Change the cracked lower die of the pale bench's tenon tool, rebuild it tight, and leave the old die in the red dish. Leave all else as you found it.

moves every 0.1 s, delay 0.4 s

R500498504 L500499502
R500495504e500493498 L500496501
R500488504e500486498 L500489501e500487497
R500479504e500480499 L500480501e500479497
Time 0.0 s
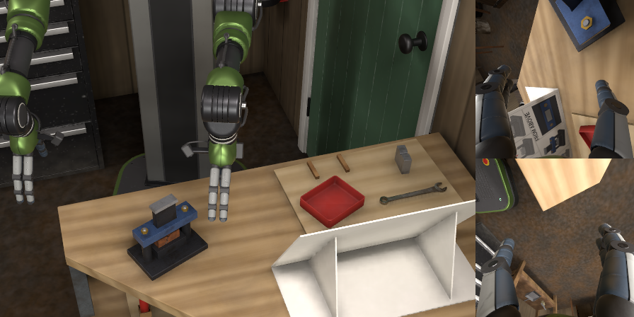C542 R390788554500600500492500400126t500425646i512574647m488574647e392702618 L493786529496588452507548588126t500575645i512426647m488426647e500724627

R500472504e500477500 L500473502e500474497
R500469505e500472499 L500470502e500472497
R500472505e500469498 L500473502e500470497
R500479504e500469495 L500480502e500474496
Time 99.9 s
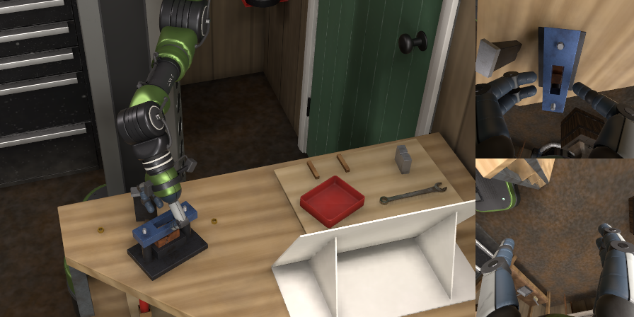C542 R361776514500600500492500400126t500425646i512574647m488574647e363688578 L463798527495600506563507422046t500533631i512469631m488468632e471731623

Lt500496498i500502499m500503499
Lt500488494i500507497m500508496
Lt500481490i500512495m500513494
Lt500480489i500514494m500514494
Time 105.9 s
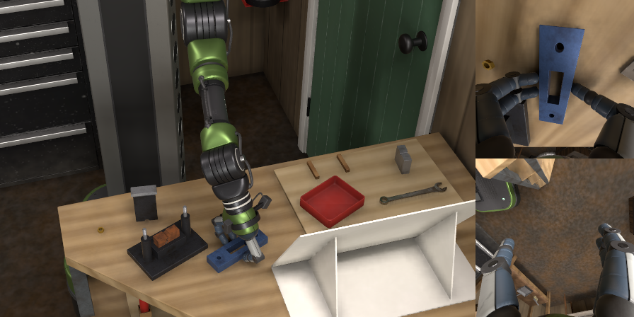C542 R361776514500600500492500400126t500425646i512574647m488574647e363688578 L501820526493599511562512423047t500532630i512468631m488468631e483728613

L500480501t500501500
L498470501t500499499
L495459502
L486452502
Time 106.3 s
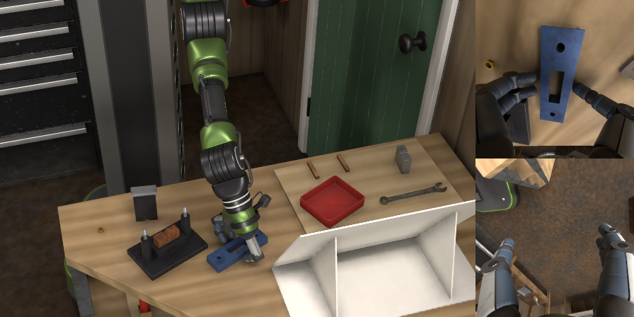C542 R361776514500600500492500400126t500425646i512574647m488574647e363688577 L501820527493599511562512423051t500535632i512466632m488467632e482728614

L475451502499500500500
L464457503t500495498i500505498m500505498
L454465503
L448474504499500500500
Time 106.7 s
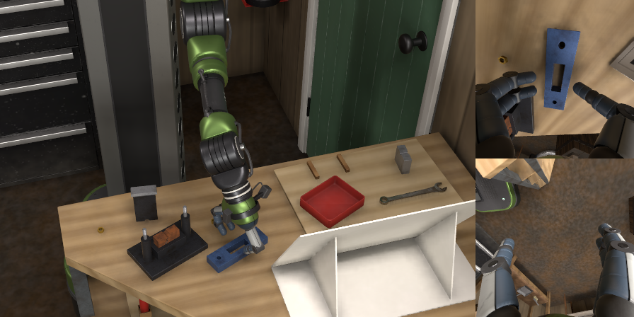C542 R361776514500600500492500400126t500425646i512574647m488574647e363688578 L500809527493599510563512423051t500535632i512466632m488467632e481730619

L444480504t500494500i500505500m500505500
L445486504t500495500i500505500m500505500
L449491504499500500500t500497499i500502500m500502500
L459496503t500492496i500506498m500506498
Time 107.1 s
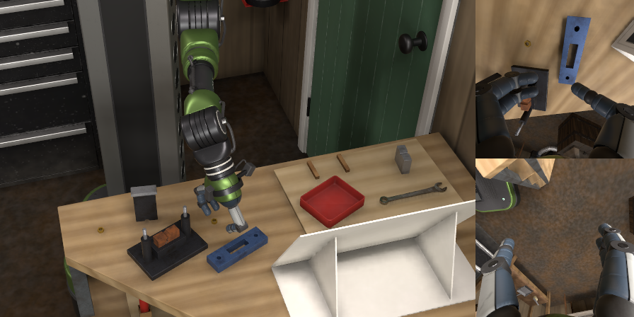C542 R361776514500600500492500400126t500425646i512574647m488574647e363688577 L488795527494599509562511423043t500531630i512470631m488471631e477732623

L470501502t500497499i500502499m500502499
L482503502t500495499i500504499m500504499
Lt500503502i500499501m500499501
hold
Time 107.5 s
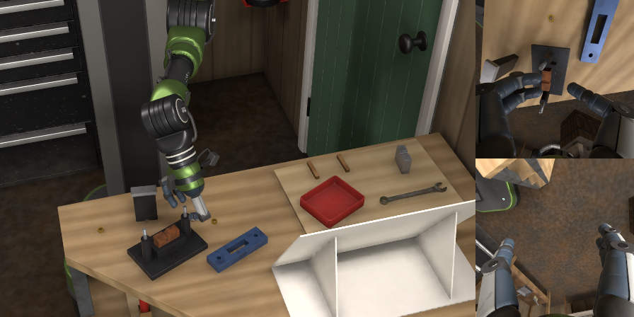C542 R361776514500600500492500400126t500425646i512574647m488574647e363688577 L470791528494600508563510423033t500526629i512474631m488475631e473732624

Lm500498501
hold
hold
hold
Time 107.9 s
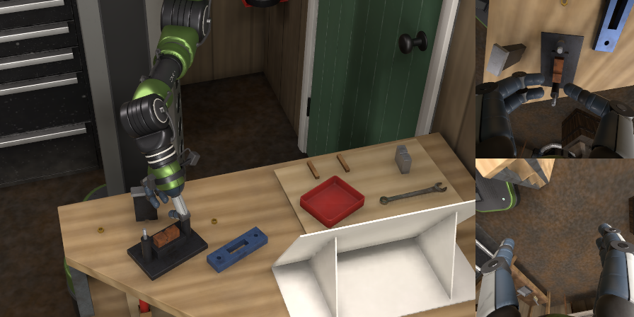C542 R361776514500600500492500400126t500425646i512574647m488574647e363688578 L464792528494600508563509423028t500522629i512477630m488478630e472732623

hold
L501500501
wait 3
L500508501
L499517501
L499526500
L500530501
